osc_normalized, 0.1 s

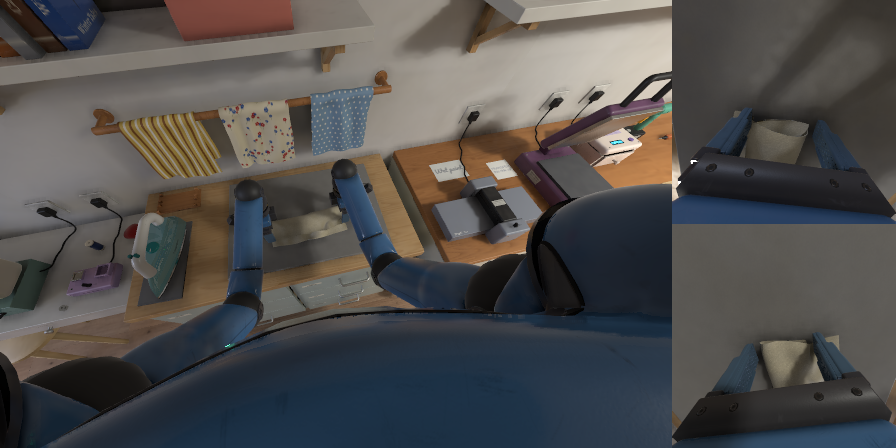R 540 -144 886, 1 0 -100, -100 -6 -1, 76. L 524 138 886, 0 0 -100, 100 5 0, 84. Base. Camera 93 -15 1629, 47 -11 -88, -23 -97 0

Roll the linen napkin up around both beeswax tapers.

[0.000, 0.000, -0.006, 0.000, 0.000, 0.000, -0.62, 0.000, 0.000, -0.007, 0.000, 0.000, 0.000, -0.78, 0.000, 0.000, 0.000]
